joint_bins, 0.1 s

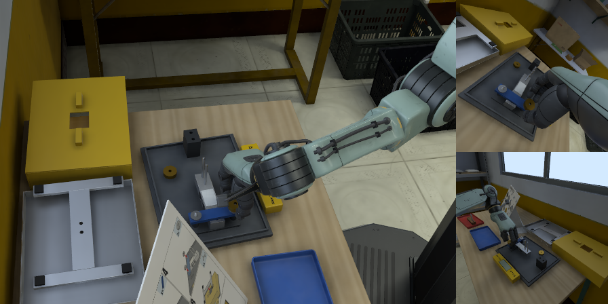R joints -47 16 79 -36 -104 101, 493 258 75, 0 0 -100, 49 -87 0, 31, tips 19 31 148, 31 82 150, 8 81 149, -14 49 75. Torso joints 779. Base. Camera 444 924 951, 8 -67 -74, -98 -20 8

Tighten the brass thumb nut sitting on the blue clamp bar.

128 128 128 128 128 128 71 128 128 128 128 128 128 128 128 128 127 128 129 128 128 128 128
